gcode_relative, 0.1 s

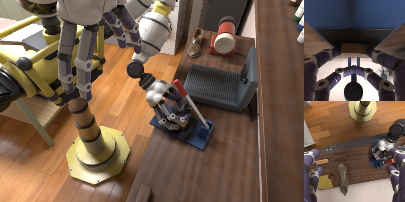R 549 -158 1414, 0 0 -100, -4 100 0, 202, tips 29 -117 235, 29 116 235, -29 116 235, -29 -116 235. L 713 118 967, 83 1 -56, -1 100 0, 64, tips 29 43 234, 29 -46 235, -29 -11 226, -29 10 226. Camera 895 -463 1760, -36 56 -75, 84 54 0

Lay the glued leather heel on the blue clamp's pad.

T2 G91 G1 X0.0 Y0.0 Z0.0 A0.0 B0.0 C0.0 S66.8
T2 M100 (thumb) 0.0 3.5 0.6
T2 M100 (index) 0.0 -4.7 0.6
T2 M100 (middle) 0.0 -2.7 0.5
T2 M100 (ring) 0.0 2.7 0.6
